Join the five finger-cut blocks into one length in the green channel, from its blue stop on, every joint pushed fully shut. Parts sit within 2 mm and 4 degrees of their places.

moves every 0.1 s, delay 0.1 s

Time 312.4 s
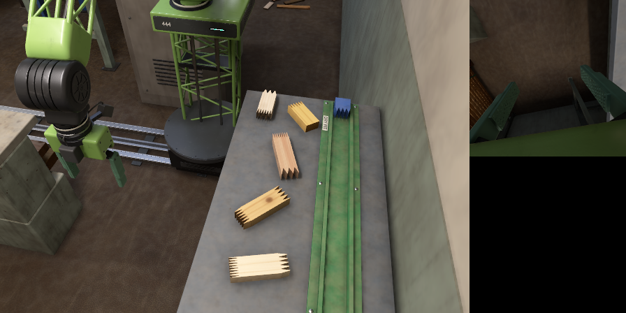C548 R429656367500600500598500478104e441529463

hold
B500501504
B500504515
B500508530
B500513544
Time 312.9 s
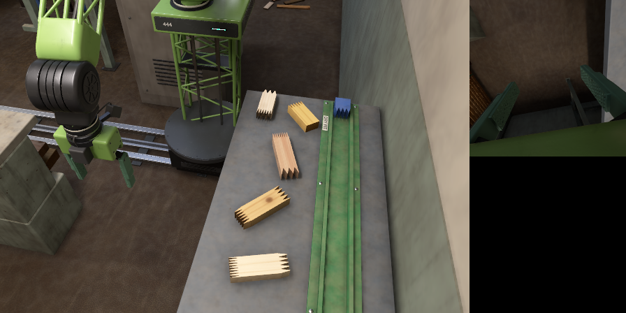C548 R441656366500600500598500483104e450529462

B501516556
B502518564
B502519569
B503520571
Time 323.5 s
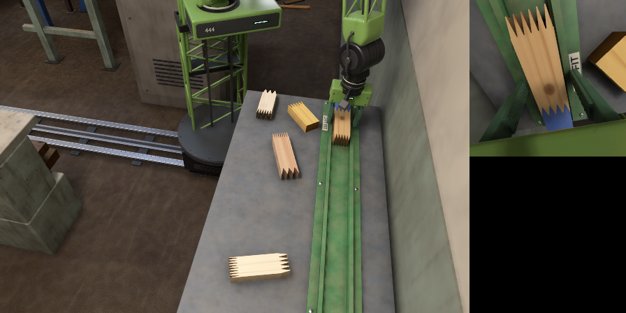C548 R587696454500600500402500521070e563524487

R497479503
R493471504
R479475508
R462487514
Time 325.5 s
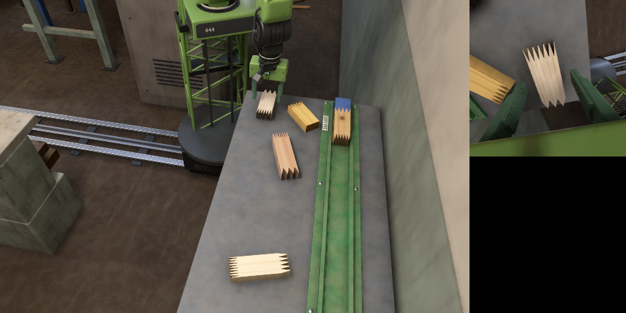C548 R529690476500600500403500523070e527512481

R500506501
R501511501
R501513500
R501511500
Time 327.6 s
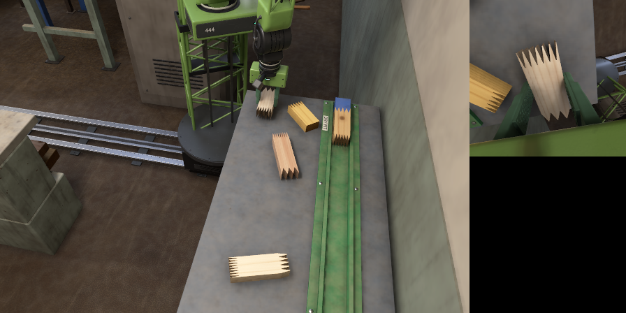C548 R530691476500600500403500525047e528513480

R508476490500515500500
R513488484500525500500
R516496479500530500500
R518497478500533500500
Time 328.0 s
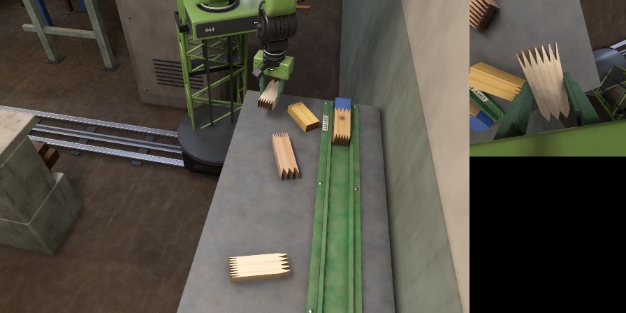C548 R534685470500600500414500550047e528507486

R519498476500536500500
R520500474500537500500
R520500474500538500500
R521500474500538500500
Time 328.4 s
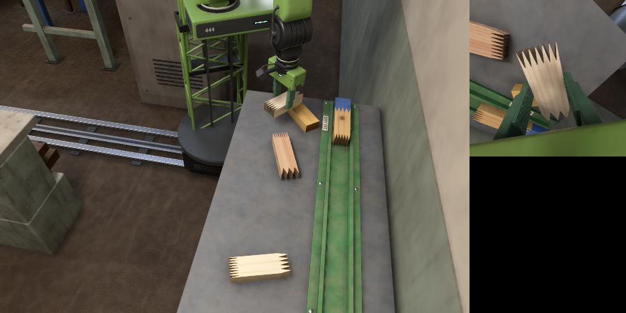C548 R542684460500600500453500588047e532509486

R521501474500538500500
R521500474499538500500
R521500473499539500500
R521500473500539500500
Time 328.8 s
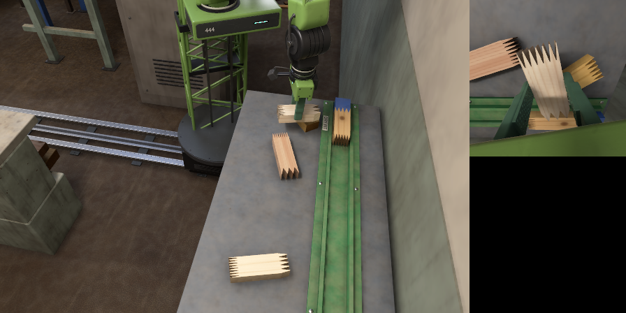C548 R552684448500600500509500600047e537513484

R520500474500538499500
R521500474499538499500
R521499474499538500500
R521500474500538500500
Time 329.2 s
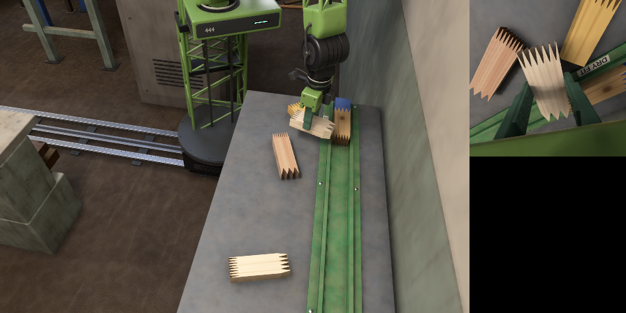C548 R561684437500600500563500577047e541517481

R520500474500539500500
R520500474500539500500
R521500474500538500500
R521501474499538500500
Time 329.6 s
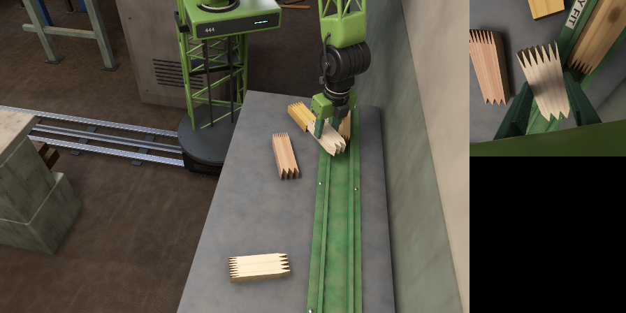C548 R571684425500600501596500529047e545522477

R519505477499534500500
R515512483499528499500
R510517490500518499500
R505517498500507500500
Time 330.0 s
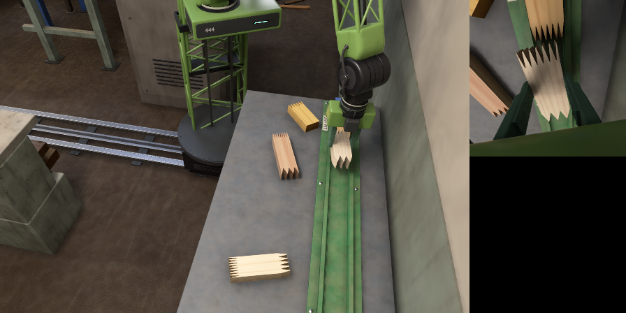C548 R578688417500600500598500482047e549529473

R501511501
hold
R499500500
hold
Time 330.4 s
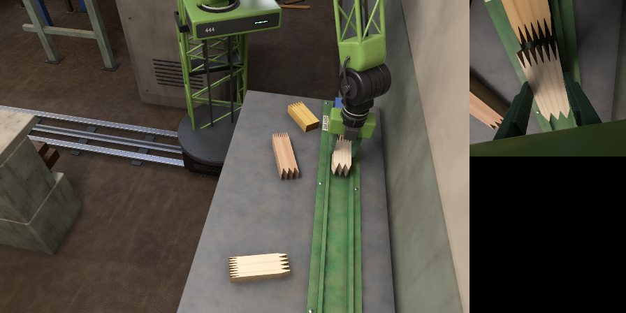C548 R579692417500600500598500479047e550531472

hold
R500502501500501500500
R501506502
R501509504
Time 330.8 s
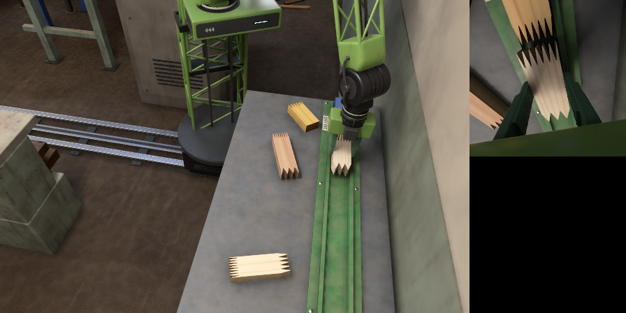C548 R579693417500600500598500478047e551532471

R501510505
R502508508
R503504512
R503500512
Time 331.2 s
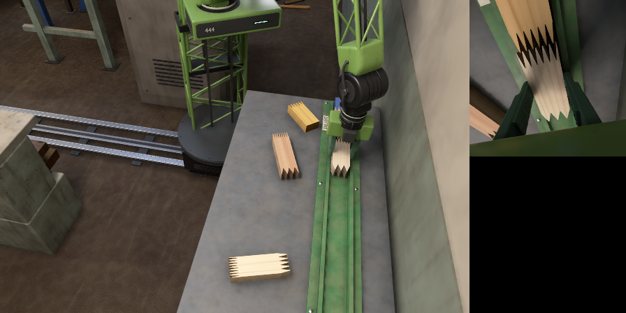C548 R580696420500600500598500479047e552533472

R502500509
hold
R500500502
hold
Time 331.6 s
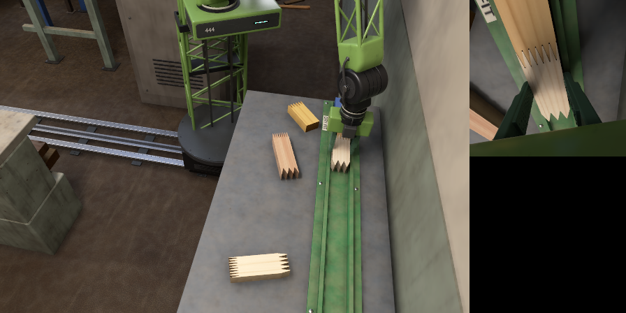C548 R580696423500600500598500478047e553532473

hold
R500500500500500500523
hold
hold
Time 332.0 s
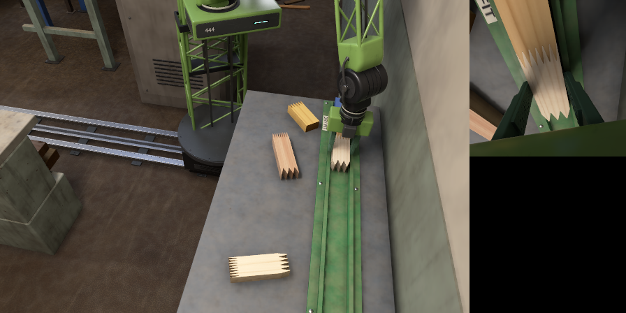C548 R580696423500600500598500478062e553532473

hold
hold
R500494500
R500486500
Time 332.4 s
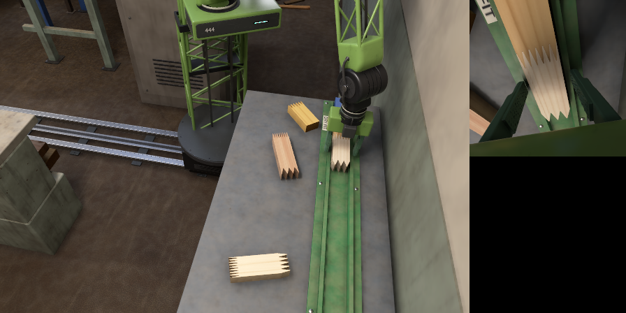C548 R580695423500600500598500478070e553532473

R495477499500498500500
R487471497500496500500
R470477494500493500500
R454489491500489500500
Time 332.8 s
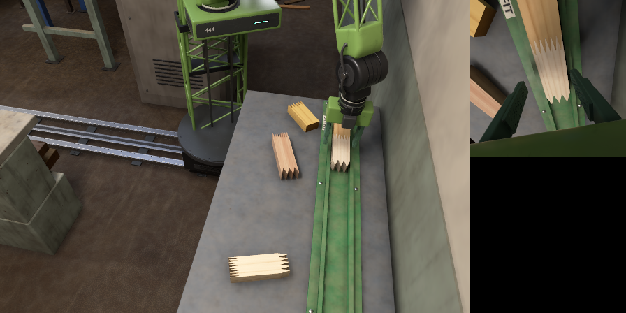C548 R574685422500600499599500485070e546524476

R443499488501487500500
R442501488500487500500
R448504490500488500500
R457511492500490501500
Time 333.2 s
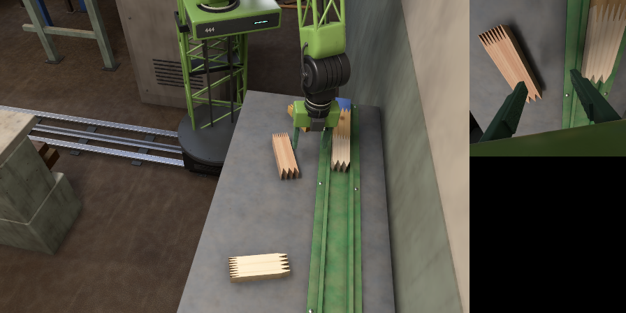C548 R550685416501600500600499504070e530522471

R470514494500494501500
R481512496500497500500
R490507498
R496504499
